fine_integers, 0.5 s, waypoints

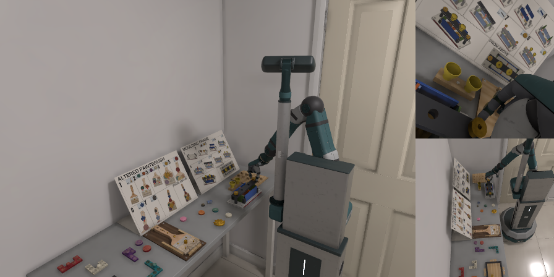R 178 437 85, 0 0 -100, 29 96 0, 14, tips 13 27 124, 17 67 125, 7 44 63. Base. Camera -1172 -297 870, 74 59 -33, 61 -79 -3
17815,43729,8503,4644,31064,4,1371,1276,2704,12403,1720,6728,12526,667,4422,6293,0,0,0

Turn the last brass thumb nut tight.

19417,45314,8498,5019,31020,-13,1547,1335,2580,12404,1574,6724,12527,667,4347,7017,18,0,-3
